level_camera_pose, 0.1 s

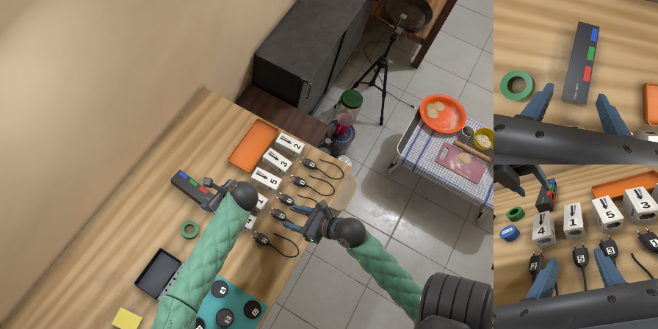R 204 1346 515, -72 55 44, 52 0 85, 56. L -49 1333 567, -43 84 33, 61 0 79, 66. Camera 1411, 4 89 46, 100 -5 0
R551836379428555544552500585056 L488833392457584533561500579066

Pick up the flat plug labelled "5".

R550840380428554544552500585044 L487838394457584533561500579066
